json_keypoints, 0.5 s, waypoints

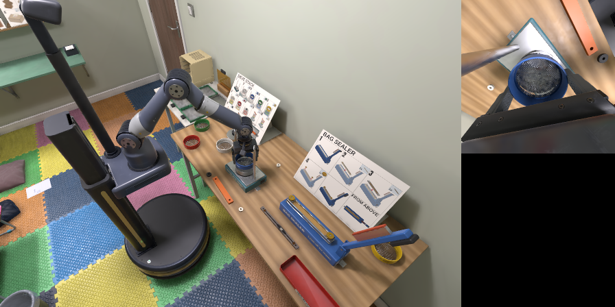R 494 -289 126, -1 0 -100, -90 43 1, 102. Base. Camera 18 -979 1051, 34 60 -72, 83 -55 -6
{"arm": {"points": [495.4, -289.4, 246.1, 549.8, -315.5, 125.7, 439.1, -263.3, 126.6]}, "base": [0.0, 0.0, 0.000]}

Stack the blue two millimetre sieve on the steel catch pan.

{"arm": {"points": [494.9, -289.4, 232.1, 543.5, -312.8, 111.6, 444.1, -265.8, 112.5]}, "base": [0.2, -0.2, 0.000]}
